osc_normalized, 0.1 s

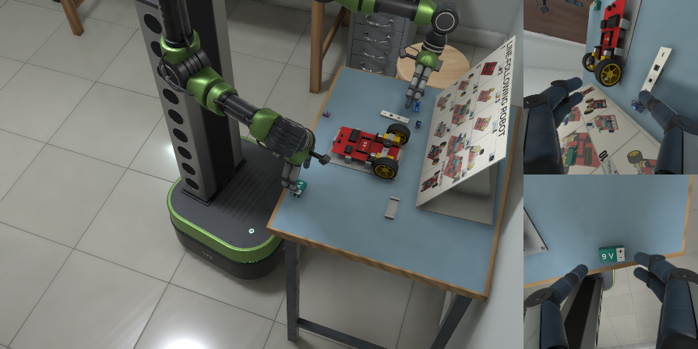R 403 -214 868, 0 0 -100, 6 -100 0, 63, tips 0 -40 145, 12 39 147, -12 39 146. L 540 167 888, 8 -88 -47, -20 44 -87, 77, tips 0 48 145, 12 -46 147, -12 -46 147. Base. Camera 863 -981 2059, -36 48 -80, 83 55 -5

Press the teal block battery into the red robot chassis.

[0.000, 0.000, 0.000, 0.000, 0.000, 0.000, 0.00, 0.000, 0.000, 0.000, 0.000, 0.000, 0.000, 0.000, 0.000, 0.000, 0.000, 0.032, 0.010, 0.082, -0.107, -0.128, -0.22, 0.000, 0.000, 0.000, 0.000, 0.000, 0.000, 0.000, 0.000, 0.000, 0.000, 0.000, 0.000]
